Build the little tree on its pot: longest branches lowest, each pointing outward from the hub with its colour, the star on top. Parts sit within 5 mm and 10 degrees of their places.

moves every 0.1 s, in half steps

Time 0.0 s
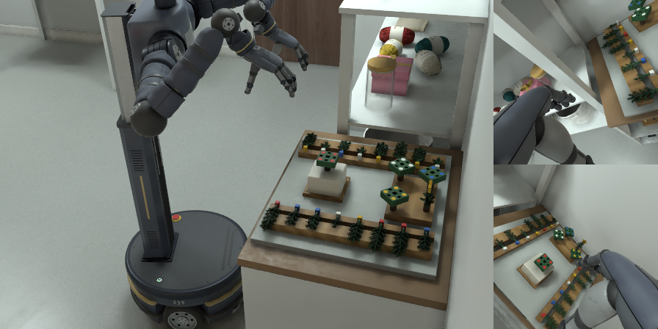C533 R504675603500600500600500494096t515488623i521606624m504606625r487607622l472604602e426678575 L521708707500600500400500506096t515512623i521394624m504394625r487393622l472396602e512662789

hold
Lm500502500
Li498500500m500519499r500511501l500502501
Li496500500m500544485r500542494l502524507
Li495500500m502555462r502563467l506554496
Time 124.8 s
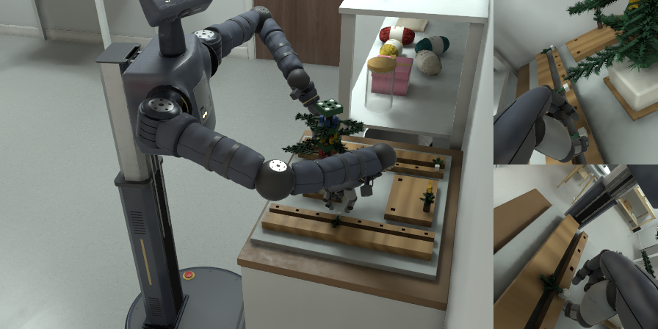C533 R549752569505599514406500533016t515525624i515569625m506543574r490540566l479539559e504692522 L547752653490596474406500534016t515475624i515432625m506456575r490460566l478461560e498678744

L500500500
Le502496499
hold
hold
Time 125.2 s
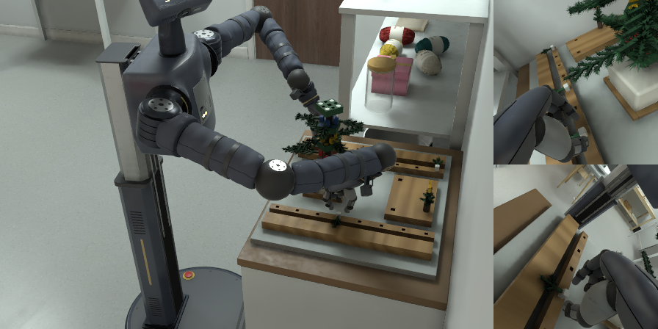C533 R549752569505599514406500533016t515525624i515569625m506543574r490540566l479539559e504692522 L547752653490596474406500534016t515475624i515432625m506456575r490460566l478461560e499678744

L501512502t500495500i500504500
L501524502i500505500
L499526503t500495500i500505500
L498520501t500496500i500505500
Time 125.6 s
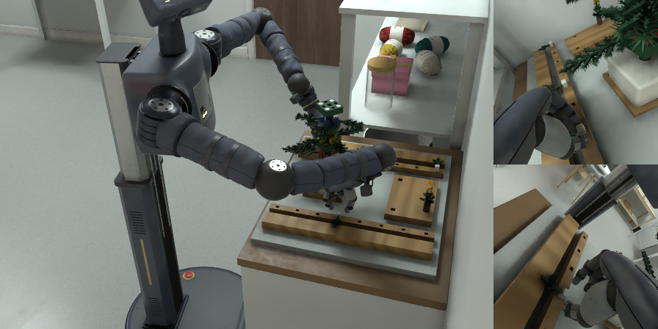C533 R549752569505599514406500533016t515525624i515569625m506543574r490540566l479539559e504692522 L547756653490596474406500534008t515470624i515436626m506456575r490460566l478461560e499680743

L500510500t500496500i500505500
Lt500496500i501506500
Lt500496500i501506500
Lt500499500i500503500
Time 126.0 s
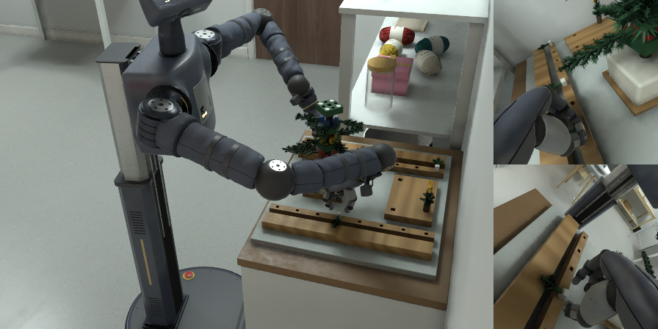C533 R549752569505599514406500533016t515525624i515569625m506543574r490540566l479539559e504692522 L547757653490596474406500534003t515467625i516441626m506456575r490460566l478461560e499680743

Lt500495498i500505498m500500499r500500499l500500499
Lt501491497i502509497m500500497r500500497l501500497
Lt501488496i502511496
L500496500m500500497r500500497l501499497
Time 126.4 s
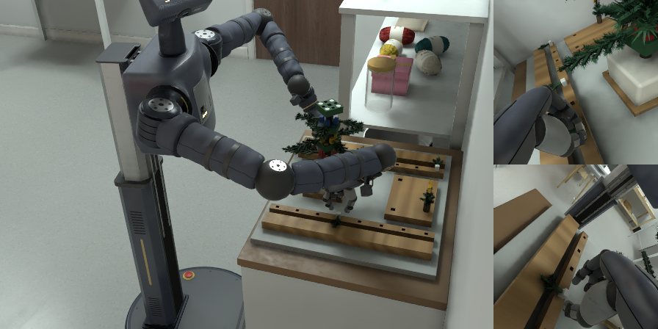C533 R549752569505599514406500533016t515525624i515569625m506543574r490540566l479539559e504692522 L547757653490596474406500534001t515465624i516442626m506456572r490460563l479461557e499680743

L500478500t501488497i501512496m500500497r500500497l501499497
L501456502m500500497
L511434513498504501500m500500497r500500497l500500498
Re500500500 L522416522496510501500e469464519
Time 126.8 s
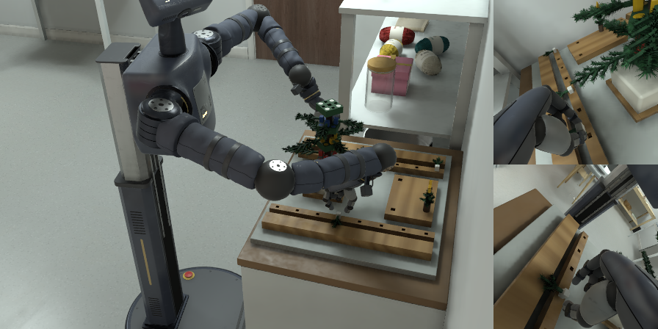C533 R549752569505599514406500533016t515525624i515569625m506543574r490540566l479539559e504692522 L549746655490596473407500536001t515465624i516442626m507456568r490460560l479460554e497677745

Re500500500 L531398523496516501500m500500497r500499497l500500498e472462516
L532386512496520501500e484470508
L527382493498524501500e503470497
L519382476500526500500m500500497r499499498l500499498e521468487
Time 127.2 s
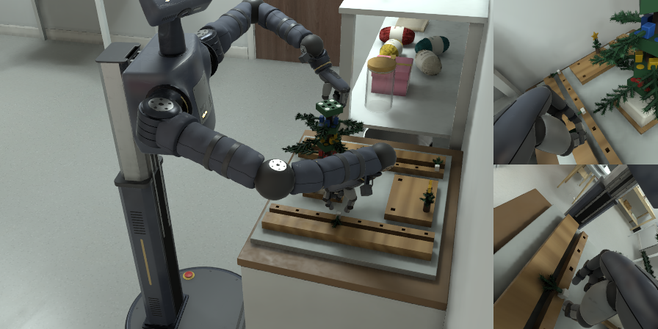C533 R549752569505599514406500533016t515525624i515569625m506543574r490540566l479539559e504692522 L555722656486595473413501549001t515465624i516442626m507456566r490459558l479460553e493670747

L513384458502528499500e538462474
L508388444502528499500e550456462
L502394432504528499500m500499498r500498499l500499499
L497402423504528499500
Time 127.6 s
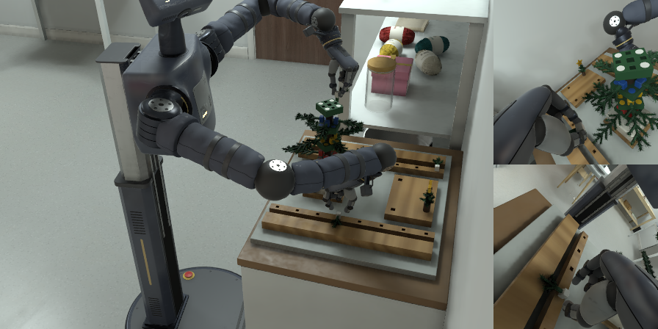C533 R549752569505599514406500533016t515525624i515569625m506543574r490540566l479539559e504692522 L556699644482596479425500566002t515465624i516442626m507455563r490458556l478459551e503661740

L491412412503530497500
L487420405503530497500
L481434401501532497500e555454424
L480450403499532498500e549460422
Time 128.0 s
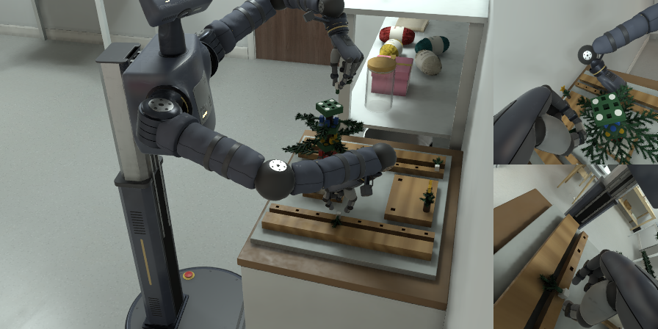C533 R549752569505599514406500533016t515525624i515569625m506543574r490540566l479539559e504692522 L553683624479597485442500581002t515465624i516442626m507455562r490457556l478458550e515651725

L481474420500528500500
L486496441498522501500
L492512471498512501500
L497516492498504501500
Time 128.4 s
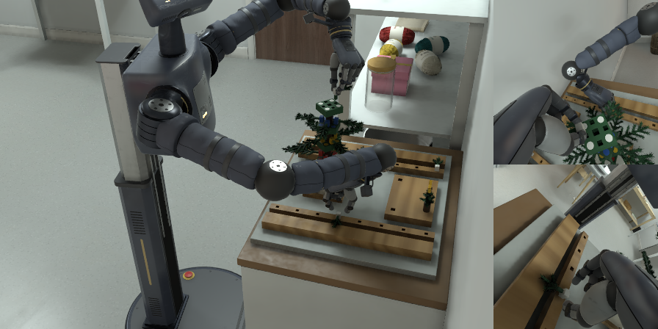C533 R549752569505599514406500533016t515525624i515569625m506543574r490540566l479539559e504692522 L551683614477597488454500589002t515465624i516442626m507455562r490457556l478458550e522649715

L499514503
L501508502
L500504500
hold
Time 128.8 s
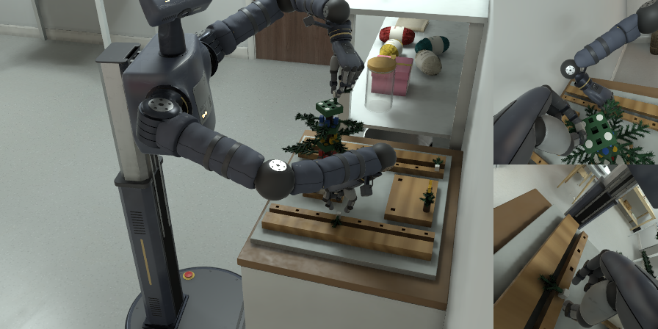C533 R549752569505599514406500533016t515525624i515569625m506543574r490540566l479539559e504692522 L551685614477597488454500589002t515465624i516442626m507455562r490457556l478458550e522650715

hold
hold
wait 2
L500500500500502500500
L501500502
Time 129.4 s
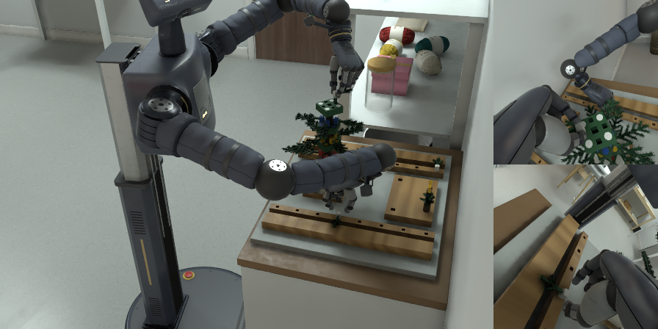C533 R549752569505599514406500533016t515525624i515569625m506543574r490540566l479539559e504692522 L551685614477597488454500589002t515465624i516442626m507455562r490457556l478458550e522650715

L501502502500502500500
L501504502
L500504500
L500504500
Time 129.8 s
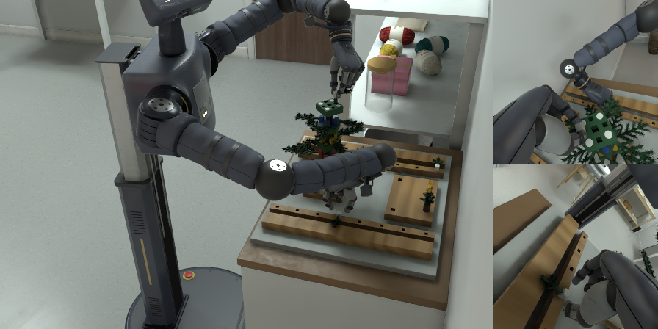C533 R549752569505599514406500533016t515525624i515569625m506543574r490540566l479539559e504692522 L551685614477597488455500589002t515465624i516442626m507455562r490457556l478458550e523651715

L500506500
L500506500
L500508500t502489496i502511496
L500510500
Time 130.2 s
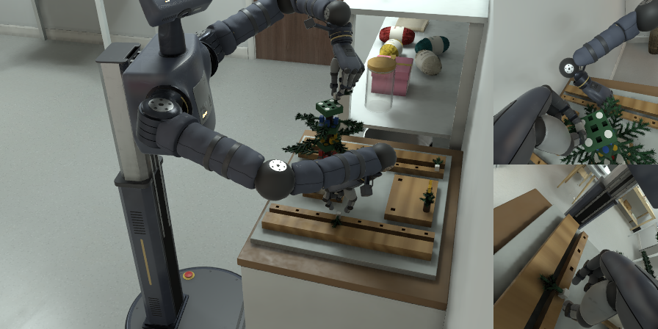C533 R549752569505599514406500533016t515525624i515569625m506543574r490540566l479539559e504692522 L551687614477597488455500589002t515465624i516442626m507455562r490457556l478458550e523652715

L500510500
L500510500
L498510501
L498510501
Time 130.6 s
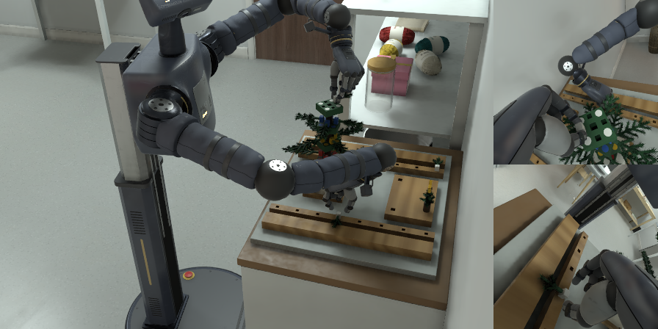C533 R549752569505599514406500533016t515525624i515569625m506543574r490540566l479539559e504692522 L551689614477597488455500589002t515465624i516442626m507455562r490457556l478458550e523653716

L500506500
hold
L500500500
hold
R500502500t500503500i500496500 Lt501491497i501508497
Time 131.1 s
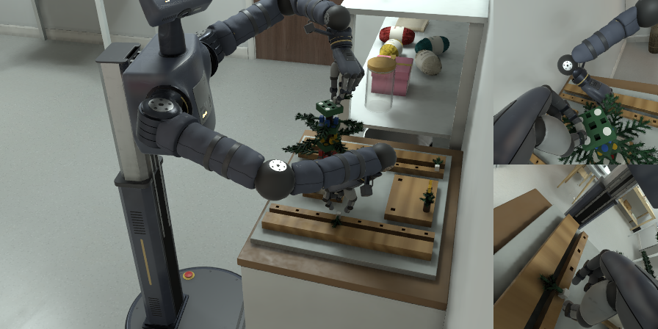C533 R549752569505599514406500533016t515525624i515569625m506543574r490540566l479539559e504692522 L551690614477597488455500589002t516465624i516442626m507455562r490457556l478458550e523653716

R498512501 Lt500497499i500503499
R497524499t500503500i500495500 Lt500501500i500499500
R497526499t500503500i500495500 Lt500502500i500498500
R498518501i500495500 Lt500503500i500497500
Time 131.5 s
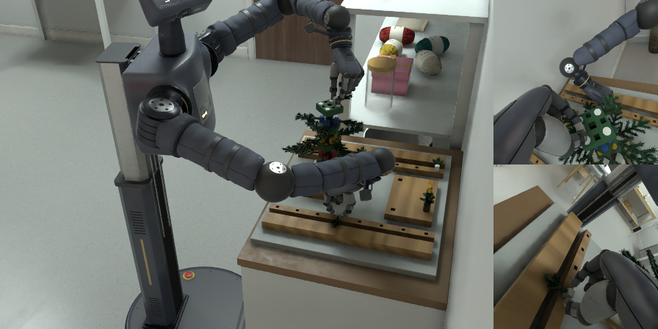C533 R549756569505599514406500533010t515529624i516564625m506543574r490540566l479539559e504694523 L551690614477597488455500589005t515467624i516441626m507455562r490457556l478458550e523653716

R500508500t500503500i500495500 Lt500504500i499496500
Rt499503500i500495500 L500494500t500508500i499492500m500501505r500502504l500502504
Ri500495500 L500480500t500506500m500501504r500501504l500501503
Rt500503501 L506466500500498500500m500501507r500502507l501502506e496480495
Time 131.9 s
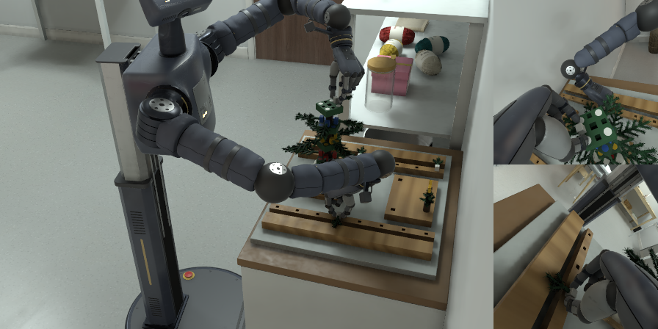C533 R549757569505599514406500533004t515532624i516559626m506543574r490540566l479539559e504695523 L551688615477597488455500589014t515474624i515433626m507456566r490458559l478460553e523652716

Rt500503501i500500499 L531464504501492497500m500500503r500500504l501501503
R500500500t500501500i500496499 L560470509502484493500m500502505r500500504l500500502
Rt500505498i501492498m500500499r500500499l500500499 L587490513501478491500m500501504r500500502l500500502
R500498500t501509496i502487496m500500497r500500497l500500497 L606510513501472489500r500500502e509496482
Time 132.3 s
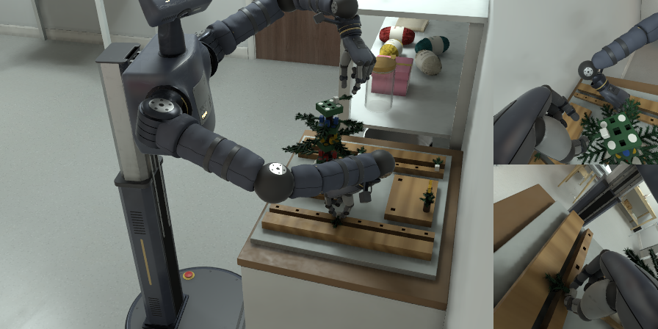C533 R549757569505599514406500533003t515533625i516557626m506543574r490540565l479539559e504695523 L563682616482597487446501584015t515475624i515432626m507457571r490459564l478460557e523649713

R500478500t501511496i502487495 L610534513501470489500m499500502
R500452500t501512497i502487496m500500497r500500497 L605550511502472489500m499499502r500501501l501500502
R499420496500502500500t501512497m500500497r500500497l501501498e501460483 L596566509503472490500r500501501
R496396495502504499500m500500497l501501498e499450477 L591574507503472490500m500499501
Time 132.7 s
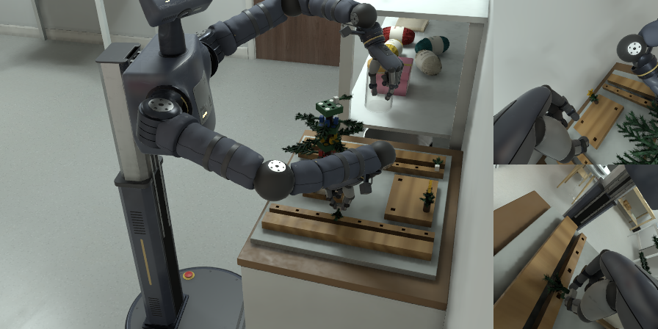C533 R549747569505599514406500534002t515533624i516556626m506543570r490540562l479540556e504690521 L585692619492599485430504571016t515475624i515432626m506457574r490460565l479461559e527652708

R492378494504508499500m500500497r500500497l501501498e492446471 L587582506502474489500r500500501
R488374496504514499500m500500497r500500497l500500498e490448472 L582588506504476488500
R485374501504518499500e489450474 L580592505505476490500
R486376509504522499500t502512496m500500497r500501498l500500498e488450479 L580592505504476492500
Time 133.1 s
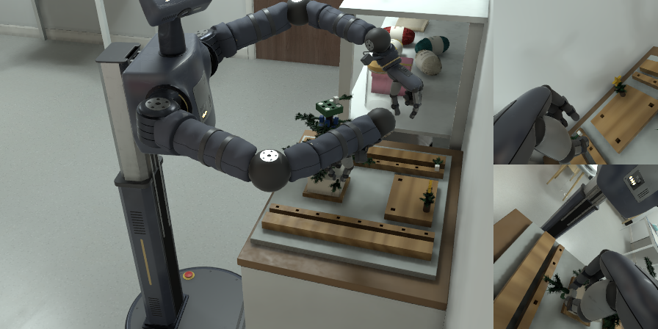C533 R547721568508599515409501542002t515533624i516556626m506544567r490540558l479540553e501679514 L604710620501599488419508557016t515475624i515432626m506457574r490460566l479461560e531658701

R485380524503528501500e491450486 L577594503504476492500
R484386541503532501500e496450495 L575594504506476492500
R485398562500536500500m500501498r499501499l500501499e499452503 L573598505506478492500
R487408579499540503500e507452514 L571598503506478492500
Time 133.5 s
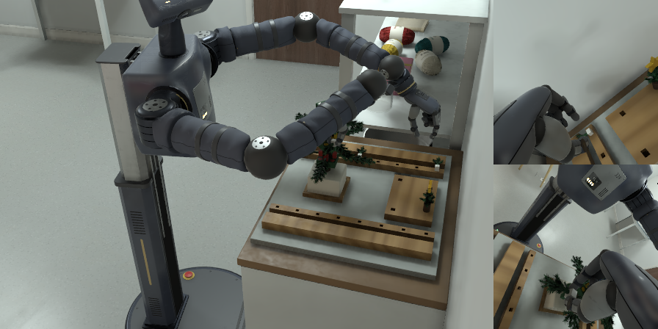C533 R544697576511598514421500562002t515533624i516556626m506544564r490541557l479541552e500668513 L620729622507599492410510543016t515475624i515432626m506456574r490460566l479461560e536668689

R490424594498542505500e516456528 L562598502504482492500
R492440602498544505500r500501499l500501499e518460534 L551594502504486494500
R494454608498542505500e521462542 L532578502503490497500
R495464603497540503500e519464542 L515554499
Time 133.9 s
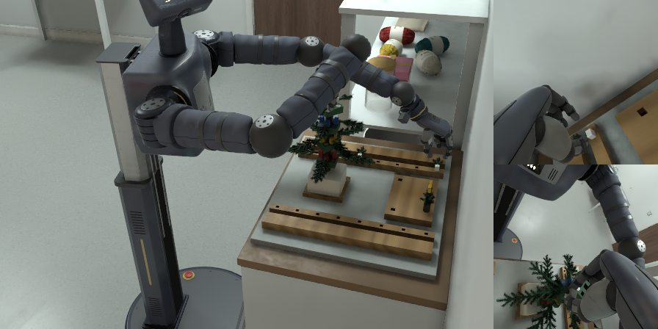C533 R542683597511599508444500583002t515533624i516556626m506545563r490542556l478542551e504659520 L631748623511599496407511534016t515475624i515432626m506456574r490460566l479461560e538682674

R496484582499532503500e514474533 L504528501499498498500
R496502556501524502500 L500510500
R499514528500514500500
R501518508
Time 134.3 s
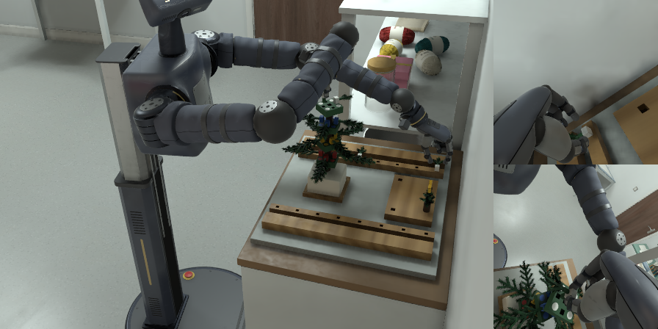C533 R541682610511599504460500592002t515533624i516556626m506545563r490542556l478542551e506656525 L631752623511599496406512533016t515475624i515432626m506456574r490460566l479461560e537685672

R501516497
R499510498
R500504500
hold
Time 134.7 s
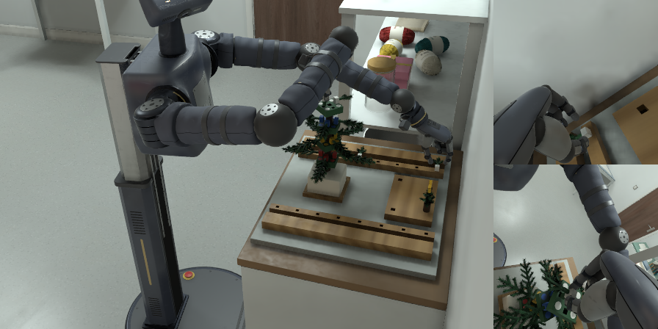C533 R541684610511599505460500592002t515533624i516556626m506545563r490542556l478542551e506657525 L632752622511599496406512533016t515475624i515432626m506456574r490460566l479461560e537684672

hold
hold
R497500499503500501500
R497500499508500504500
R498500501508500504500
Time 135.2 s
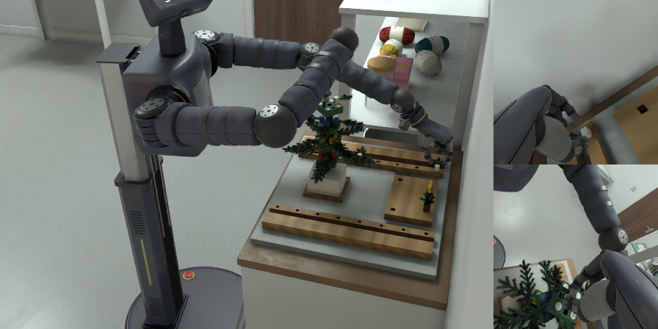C533 R541685610510599507460498592002t515533624i516556626m506545563r490542556l478542551e506658524 L632752623511599496406512533016t515475624i515432626m506456574r490460566l479461560e537684672

hold
R498502501
R498504501
R500506500
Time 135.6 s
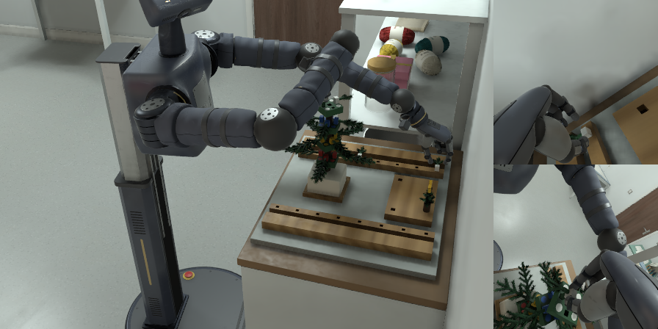C533 R541685610509599509460496592002t515533624i516556626m506545563r490542556l478542551e506659524 L632752623511599496406512533016t515475624i515432626m506456574r490460566l479461560e537684672

R500506500
R500506500
R500508500
R500510500
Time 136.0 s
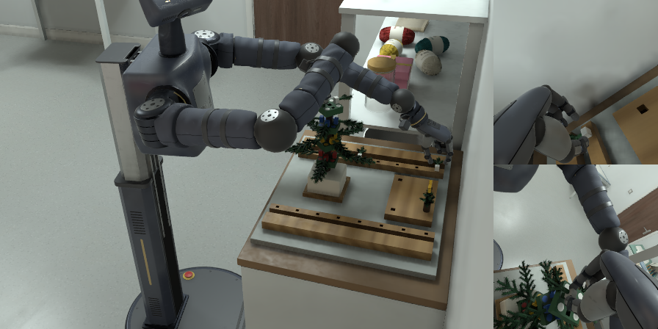C533 R541687610509599509460496592002t515533624i516556626m506545563r490542556l478542551e506660523 L632752622511599496406512533016t515475624i515432626m506456574r490460566l479461560e537684672

R500512500
R500512500
R498510501
R498508501
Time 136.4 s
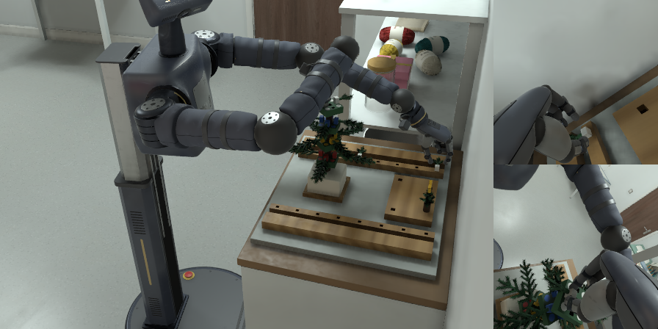C533 R541689610509599509460496592002t515533624i516556626m506545563r490542556l478542551e506661523 L632752622511599496406512533016t515475624i515432626m506456574r490460566l479461560e537684672

hold
hold
Rt502509498i502491497r500501500 L503514501t500497501i500505500
Rt501503499i501497499 L503526503t500496500i500506500
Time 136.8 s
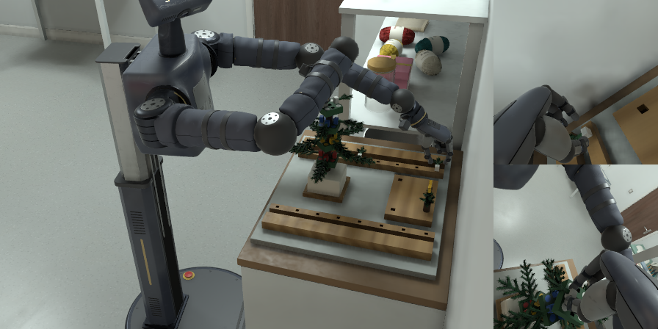C533 R541689610510599509460496592002t515533624i516556626m506545563r490542556l478542551e506661523 L632752623512599496406512533015t515475624i515432626m506456574r490460566l479461560e537685671

Rt500499500i500501500r500499500 L501528502t500495500i500506500
Rt500498500i499502500r500499500 L501518502t500495500i501507500
R500500500t500497500i499503500 L500510500t500496500i501506500
R500496500t500496500i499504500 Lt500496500i501507500
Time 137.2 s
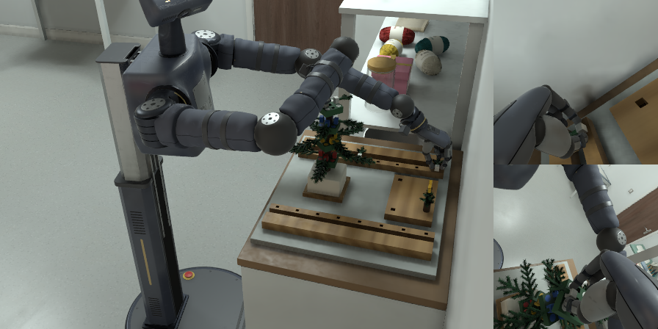C533 R541689610509599508460496592006t515531624i516558626m506545563r490542556l478542551e506662523 L632757623511599496406512533005t515469625i516441626m506456574r490460566l479461560e537689670

R502478499t500491500i499512499m500498503r500499502l500498504 Lt500495500i501507500
R505462496500504500500t500495500i499510499m500497505r500499506l500499503e496478501 Lt500499499i500503499
R519464483500518500500t500498500m500499507l501498506e488474489 Lt500494498i501507497m500500499r500500499l500500499
R537480466499532503500i500502500l500500503e482480479 Lt501490497i502511495m500500497r500500497l500500497
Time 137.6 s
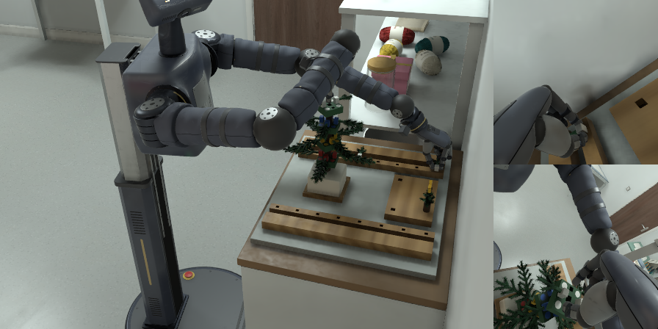C533 R543684609510599508465496594016t515524624i515569625m506542568r490541561l478540554e505658523 L632757623511599496406512533003t515468624i516444627m506456574r490460566l479461559e536689669

R550504449499546504500m500500504r500500502l500500503 Lt501487496i502512494
R560526440498554505500i500499500m500500502r500500502l500500502 L499496498i502511495m500500497r500500497
R561548437497556503500m500500502r500500502 L500478500m500500497r500500497l501499498
R559560438499554503500m500500502r500500502 L498454501500502500500t501489497m500500497l501499498
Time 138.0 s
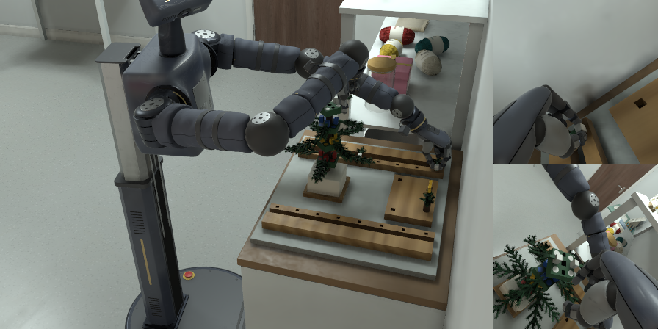C533 R555688597509600503502497600016t515525624i515569625m506542571r490541563l478540558e501658516 L632755623511599496406512533002t515467624i516444625m506456570r490460562l479460556e537687670

R553568438499552503500r500500502l501500501e475514464 L483428499500514500500m500500497r500500497l501499498
R551574438499552504500m500501502e480514471 L467410496500526500500m500500497r500500497l500500498
R549576439499550503500e483518476 L449408492500540500500
R549580439499548503500r500500501l500499501e487526479 L437416488501550502500m500500497r500499497l500500498e492454568
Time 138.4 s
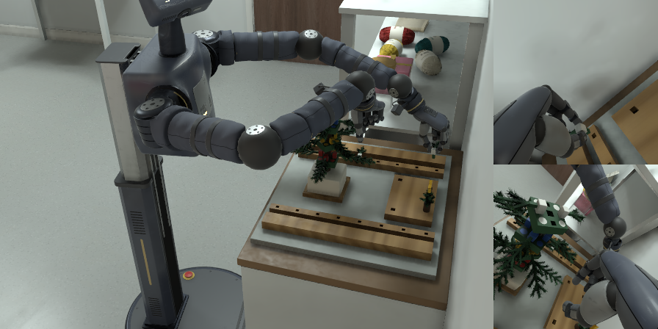C533 R566704583506600500539498592016t515525624i515569625m506543574r490541565l479540559e496662510 L626739622511599494414512549002t515467624i516444625m506456567r490460559l479460554e537676683

R549582439501548502500e490524484 L433426485503556501500
R548584437501548504500e494524489 L432430481503556501500t502489497m500500497l500499498
R550582436501548504500e496522493 L432432479503556501500
R549582439501548504500e499522498 L432432479501558502500m500499498r499499499
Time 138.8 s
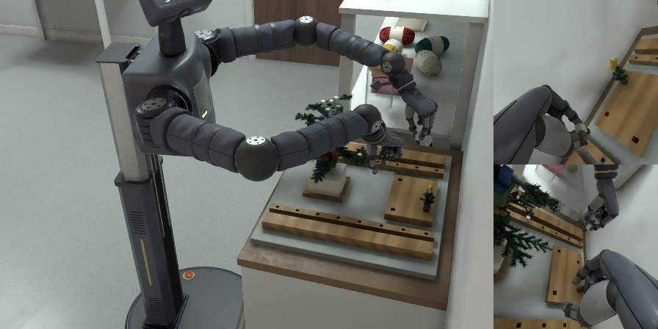C533 R576721570502600499568499573016t515525624i515569625m506543574r490541566l479539560e495668507 L612724618508599493439511579002t515467624i516444625m506456564r490459557l478459552e535671694

R548576441501548502500e506520504 L431432477501558502500
R545568445501544502500e510518509 L431434477503558501500
R536552456502534499500 L430434475503558501500
R526534470502524499500 L430436475503558501500
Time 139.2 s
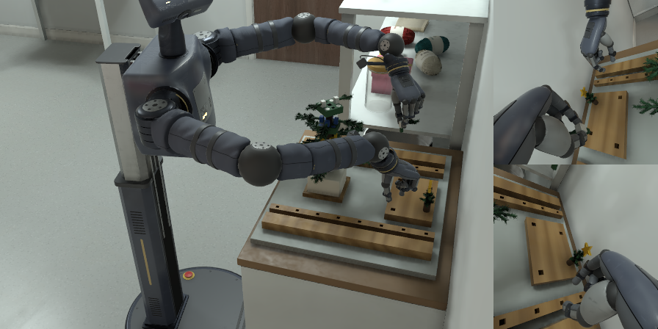C533 R586736559500600500587500548016t515525624i515569625m506543574r490541566l479539560e497672508 L597710613505600492476509597003t515467624i516444625m506455563r490458556l478459551e535669695

R513516487500514500500 L431434477503558501500
R503504497 L428438480503558501500e504476475
R500498500 L427442483502558499500e504472475
L427444483502560499500
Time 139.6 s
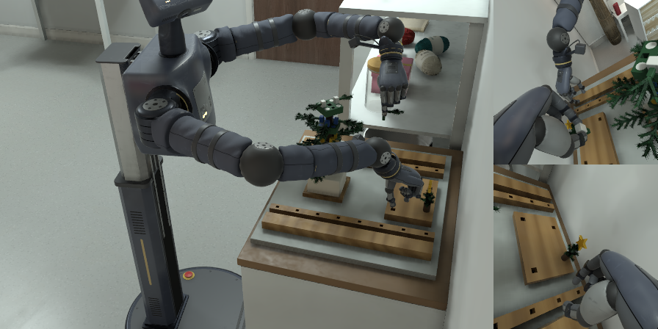C533 R587738557500600500590500543016t515525624i515569625m506543574r490541566l479539560e497672509 L582697609502600492518507598003t515467624i516444625m506455563r490458556l478459551e535664691

L426448487503560501500
L425452490503560501500
L424458494503560501500
L423462497503560501500e499484473
